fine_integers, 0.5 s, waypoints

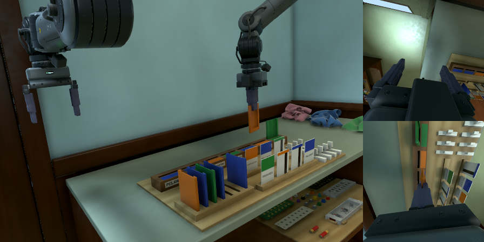R 401 -345 189, 0 0 -100, -97 -23 0, 1. L 526 276 259, 0 0 -100, 0 -100 0, 94. Base. Camera -225 380 349, 82 -54 -20, -56 -82 -9
40142,-34509,18908,24606,-19453,-28,142,52564,27610,25926,31407,-2,5,9400,0,0,0

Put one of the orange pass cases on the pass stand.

42750,-39920,14359,22286,-22155,-18,0,52573,27659,25938,31416,-1,0,9400,-17,-23,-2
